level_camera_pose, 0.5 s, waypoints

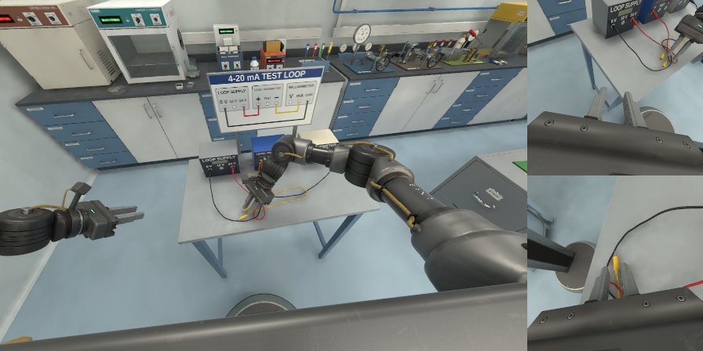R -62 610 350, -49 80 -34, -58 -1 82, 21. L -396 487 266, 40 71 58, 82 0 -57, 30. Head -5 49. Camera 658, 0 76 65, 100 0 0
R485652338451580466442499582021 L401622317540571558582500443030 E500500

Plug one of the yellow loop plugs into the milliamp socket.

R481660336457584467440500580021 L401622316540571558582500443030
